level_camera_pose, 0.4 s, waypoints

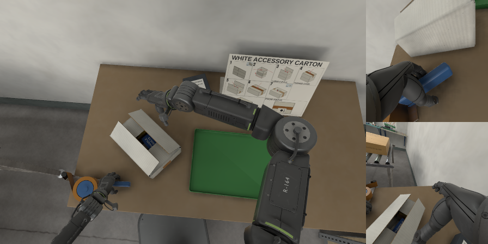R -114 739 286, -26 93 -27, -72 0 70, 81, tips 13 -31 89, 18 110 90, 4 111 91, -10 111 88, -26 105 70. L -305 1048 56, 14 99 -1, -3 0 -100, 45, tips 12 -10 105, 18 -68 105, 3 -69 106, -10 -68 102, -23 -70 92. Base. Camera 1066, 0 95 32, 100 0 0
R472685321474593473428500570081t500500500i500500500m500500500r500500500l500500500 L424762264514599499497500400045t500500500i500500500m500500500r500500500l500500500 B500500500

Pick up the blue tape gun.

Rl500500499 L424763264514599499497500400043t501495500i500506500m500506500r500506500l500505501
